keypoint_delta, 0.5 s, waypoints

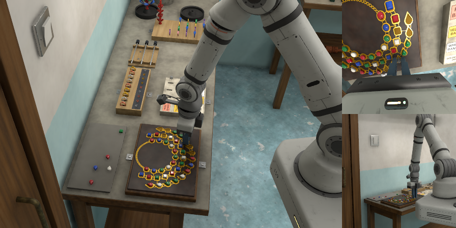R 82 955 850, 0 100 1, 25 -1 97, 11. Base. Camera 995, 2 70 71, 100 -3 0

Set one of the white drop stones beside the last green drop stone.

R500498500503500511497501489 B500500500
